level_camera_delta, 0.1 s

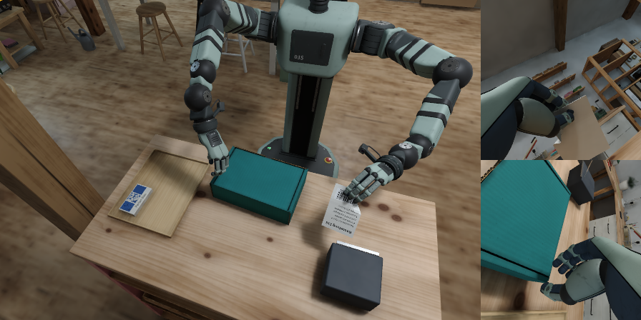R -108 653 508, -25 97 -7, 63 10 -77, 26, tips 13 20 105, 18 59 105, 3 58 105, -11 59 102. L 225 595 367, -76 45 -48, 27 88 40, 0, tips 13 -36 102, 18 -44 105, 4 -44 104, -10 -39 101. Base. Camera 773, -4 78 63, 100 5 0

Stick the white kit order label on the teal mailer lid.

R500501500500500500501t500499499i500501500m500500501r500500500 L459499538502500503500t502483492i498515492m500504498r500501499 B500500500
